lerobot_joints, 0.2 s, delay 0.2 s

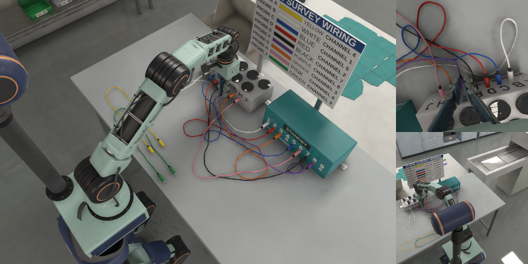R joints 0 46 19 72 -15 63 21, 625 121 54, 1 0 -100, 1 100 0, 10. Torso joints 318. Base. Camera -9 -526 1134, 33 43 -84, 78 -63 -2
{"j1.pos": -0.4, "j2.pos": 46.3, "j3.pos": 19.1, "j4.pos": 72.4, "j5.pos": -15.4, "j6.pos": 63.5, "j7.pos": 21.1, "grip.pos": 7, "t1.pos": 318.3, "forward.pos": 0.0, "left.pos": 0.0, "turn_left.pos": 0.0}

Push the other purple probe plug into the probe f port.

{"j1.pos": -1.0, "j2.pos": 48.9, "j3.pos": 18.8, "j4.pos": 67.5, "j5.pos": -15.5, "j6.pos": 65.7, "j7.pos": 20.3, "grip.pos": 0, "t1.pos": 318.3, "forward.pos": -0.1, "left.pos": 0.0, "turn_left.pos": 0.0}
